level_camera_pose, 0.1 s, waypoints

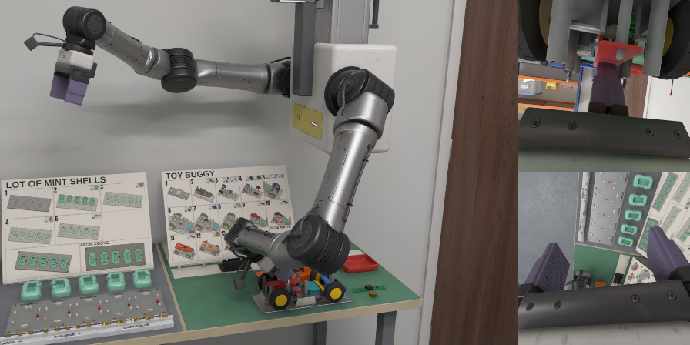R -446 163 1298, -24 95 -19, -61 0 80, 94. L 86 639 1372, 68 71 21, -29 0 96, 0. Base. Camera 1496, 1 25 97, 100 -2 0
R389541574476595481439500580094 L521660593568571521471500596000 B500500500

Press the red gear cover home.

R389541575476595481439500580094 L522661593567571521471500596000
